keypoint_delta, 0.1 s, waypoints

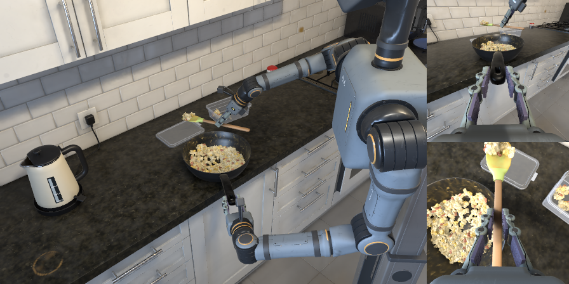R -7 860 1328, -56 80 21, 36 0 93, 15. L 25 887 886, -15 16 97, 99 0 16, 30. Camera 999, -2 59 81, 100 4 0

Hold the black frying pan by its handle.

R513508510522500552522500519 L500500500470500495530500504
